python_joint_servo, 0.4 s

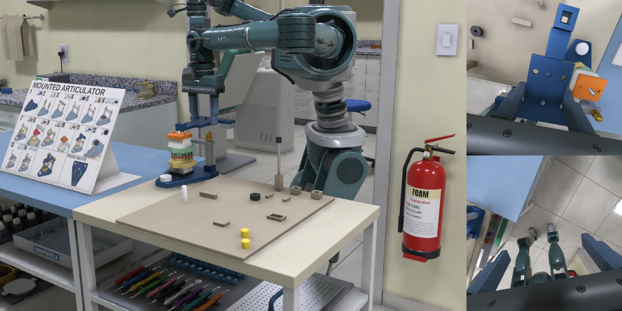R joints 116 37 -92 106 -66 97 -109, 398 -124 1191, 0 0 -100, 0 -100 0, 110. L joints 108 67 -108 118 96 -86 101, 391 289 1045, -1 0 -100, 77 -64 -1, 56. Torso joints 462. Base. Camera 416 1707 1332, -7 -96 -26, -100 8 -2
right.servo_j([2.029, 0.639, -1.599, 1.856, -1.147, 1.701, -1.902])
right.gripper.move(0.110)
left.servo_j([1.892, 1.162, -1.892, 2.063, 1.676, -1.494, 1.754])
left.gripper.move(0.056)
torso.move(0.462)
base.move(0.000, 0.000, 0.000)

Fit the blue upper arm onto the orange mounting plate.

right.servo_j([2.030, 0.639, -1.598, 1.857, -1.146, 1.700, -1.901])
left.servo_j([1.829, 0.892, -1.844, 1.899, 1.706, -1.451, 1.855])
left.gripper.move(0.046)
